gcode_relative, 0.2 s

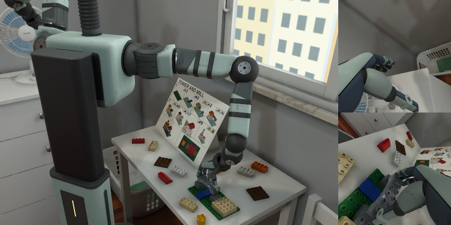R 97 -418 61, 1 1 -100, 56 83 1, 81, tips 13 -12 103, 18 92 103, 4 92 104, -10 86 102. L 276 427 466, 0 0 -100, -100 0 0, 81, tips 13 10 103, 18 -89 104, 3 -90 105, -11 -90 102. Base. Camera -792 -671 792, 82 38 -43, 41 -91 -1

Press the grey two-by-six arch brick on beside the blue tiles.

T1 G91 G1 X0.0 Y0.8 Z-0.6 A-0.1 B0.0 C-0.1 S76.2
